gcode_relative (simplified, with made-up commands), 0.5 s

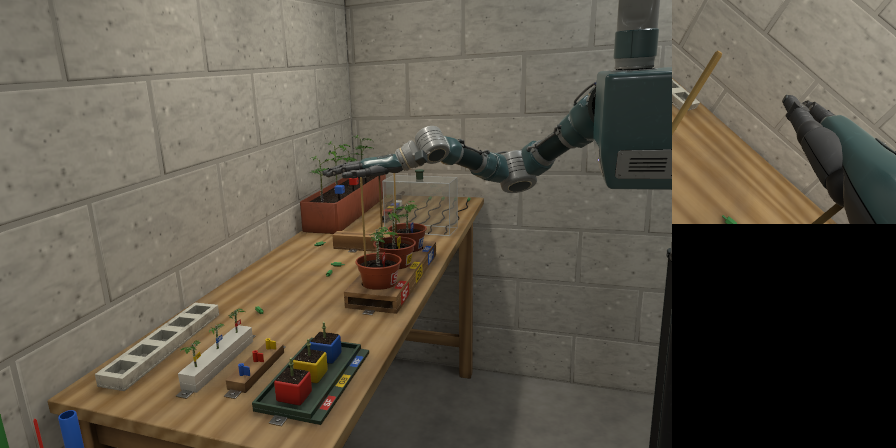R 646 -48 225, 45 11 -88, 86 19 47, 29, tips 56 104 74, 27 143 97, 4 153 102, -18 145 97, -40 123 85. Base. Camera 216 1255 549, 34 -90 -27, -94 -34 -6

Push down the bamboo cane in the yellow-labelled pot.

G91 G1 X0.1 Y1.2 Z-26.1 A0.0 B0.0 C0.0 S29.0
